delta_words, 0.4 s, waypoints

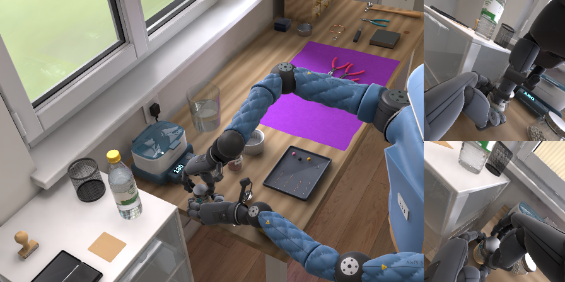R -133 1022 935, 0 100 0, -92 0 39, 43, tips 17 17 124, 26 76 125, 6 76 124, -13 40 66. L -131 1070 935, -33 44 83, 93 -1 37, 43, tips 18 -16 124, 26 -76 125, 6 -77 124, -14 -43 56. Camera 1847, -6 66 74, 100 10 0

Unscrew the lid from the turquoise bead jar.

R right 0 close 20t500510498i500494500m500496500r500500500 L right 0 close 14t508445473i497531490m500530488r500500500
